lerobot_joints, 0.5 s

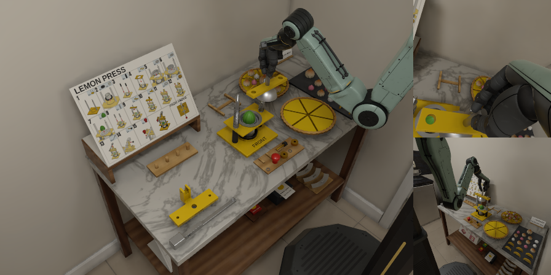R joints -20 6 128 -25 -107 31, 523 86 334, -4 1 -100, 90 -43 -4, 5, tips 20 44 148, 31 65 150, 8 69 151, -13 51 67. Torso joints 822. Base. Camera -173 969 1116, 54 -46 -71, -66 -75 -1
{"j1.pos": -19.6, "j2.pos": 6.4, "j3.pos": 128.0, "j4.pos": -25.1, "j5.pos": -107.1, "j6.pos": 31.3, "grip.pos": 4, "thumb_x.pos": 20.2, "thumb_y.pos": 43.7, "thumb_z.pos": 148.4, "index_x.pos": 31.0, "index_y.pos": 65.5, "index_z.pos": 149.8, "middle_x.pos": 8.2, "middle_y.pos": 69.4, "middle_z.pos": 150.6, "ring_x.pos": -13.4, "ring_y.pos": 51.4, "ring_z.pos": 67.4, "t1.pos": 822.0, "forward.pos": 0.0, "left.pos": 0.0, "turn_left.pos": 0.0}

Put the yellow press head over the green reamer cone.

{"j1.pos": -24.7, "j2.pos": 10.1, "j3.pos": 122.0, "j4.pos": -29.8, "j5.pos": -102.4, "j6.pos": 35.2, "grip.pos": 0, "thumb_x.pos": 21.2, "thumb_y.pos": 57.1, "thumb_z.pos": 144.4, "index_x.pos": 29.1, "index_y.pos": 60.4, "index_z.pos": 147.7, "middle_x.pos": 8.2, "middle_y.pos": 61.4, "middle_z.pos": 147.3, "ring_x.pos": -13.4, "ring_y.pos": 50.6, "ring_z.pos": 67.9, "t1.pos": 822.1, "forward.pos": 0.0, "left.pos": 0.0, "turn_left.pos": 0.0}
